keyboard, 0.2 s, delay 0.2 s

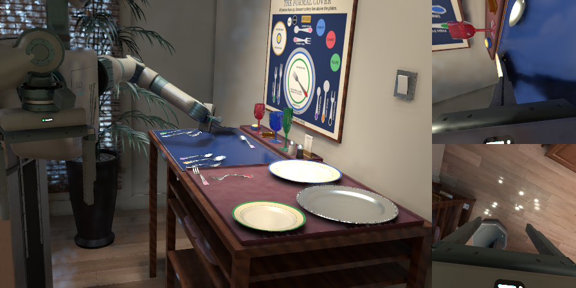R -275 310 724, 0 100 0, -83 0 -56, 128. L 25 481 2156, 34 42 84, -16 91 -39, 3. Base. Camera 532, 1 26 97, 100 -4 0

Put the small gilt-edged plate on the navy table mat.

L> z62
